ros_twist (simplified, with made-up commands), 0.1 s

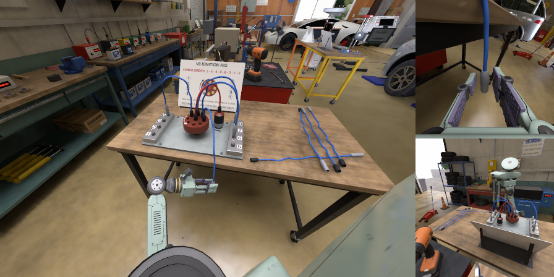R 534 -226 749, -25 -91 -34, -96 18 23, 33. Base. Head -29 41. Camera 230 -40 1351, 66 -36 -66, -48 -88 0

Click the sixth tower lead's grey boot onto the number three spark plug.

twist: {linear: {x: 0.000, y: 0.000, z: 0.000}, angular: {x: 0.00, y: 0.00, z: 0.00}}
gripper: {position: 0.000}
cmd_vel: {linear: {x: 0.000, y: 0.000}, angular: {z: 0.00}}
head: {pan: 0.00, tilt: 0.00}
